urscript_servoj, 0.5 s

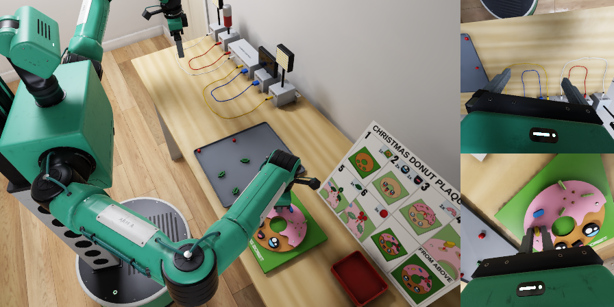R joints 98 47 -106 94 -85 80 59, 628 -280 40, 0 0 -100, -22 -97 0, 18. L joints 147 69 -123 122 116 -98 49, 421 353 260, 0 0 -100, 0 100 0, 110. Torso joints 563. Base. Camera 425 -756 925, 9 63 -77, 98 -20 -6
servoj([1.7058, 0.8127, -1.8472, 1.6320, -1.4874, 1.3878, 1.0234]) # right
rq_move(214) # right
servoj([2.5656, 1.2086, -2.1533, 2.1357, 2.0320, -1.7105, 0.8614]) # left
rq_move(0) # left
set_torso([0.563])
set_base([0.000, 0.000, 0.0000])

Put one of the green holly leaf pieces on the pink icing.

servoj([1.7175, 0.8122, -1.8399, 1.6343, -1.4790, 1.4033, 1.0256]) # right
rq_move(219) # right
set_base([0.000, 0.000, -0.0002])
